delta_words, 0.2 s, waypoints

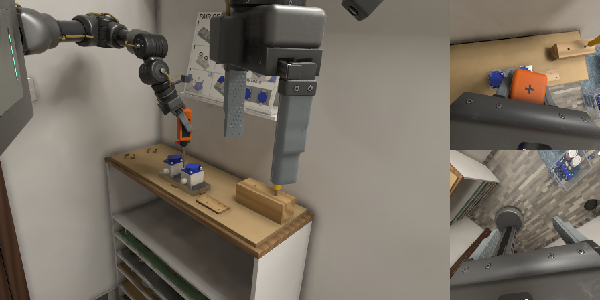R 34 103 292, 0 100 0, 32 0 -95, 110. L -118 314 1055, 46 86 21, 42 0 -91, 42. Base. Camera 570, 2 35 94, 100 -5 0

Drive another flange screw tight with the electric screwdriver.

R right 0 L left 1 up 7 away 1 tipaway 0 close 10 B500500500
